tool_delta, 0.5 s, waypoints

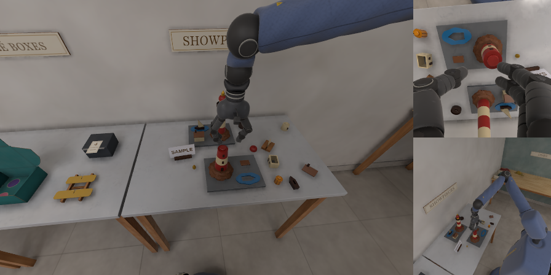R 89 440 458, 0 100 -1, -100 0 4, 54, tips 0 -39 177, 15 37 178, -15 38 178. Base. Camera 651, 0 69 72, 100 0 0

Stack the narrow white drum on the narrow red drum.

R378355518501499483501t500500500i500500500m500500500 B500500500
